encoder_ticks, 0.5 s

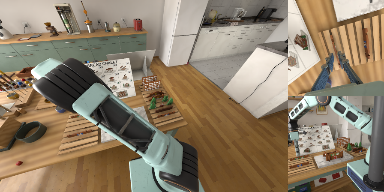R joints -58 46 -20 68 15 68 -55, 447 449 871, 0 0 -100, -100 -6 0, 20. Torso joints 250. Base. Camera -1 118 1388, 68 -15 -72, -21 -98 0
1386,2573,1823,2824,2222,2825,1421,20,250,0,0,2048

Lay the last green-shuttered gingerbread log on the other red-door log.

1393,2591,1833,2840,2226,2790,1415,20,250,0,0,2048
